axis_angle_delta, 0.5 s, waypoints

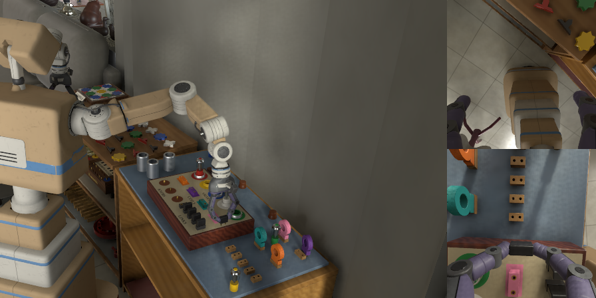R 7 -727 128, -15 -14 -98, -67 74 0, 23, tips 0 -20 145, 0 19 146. L 404 70 255, 0 0 -100, 0 -100 0, 126, tips 0 75 146, 0 -74 147. Base. Camera -1322 -980 1079, 87 18 -46, 23 -97 6

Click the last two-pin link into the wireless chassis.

right position: 7.9 14.4 3.2; rotation: 0.74 -0.43 -0.51 0.8; gripper: 0.8; thumb: 0.0 2.9 -1.5; index: 0.0 -4.1 -2.4
left position: 0.0 0.0 0.0
base: 0.0 0.0 0.0
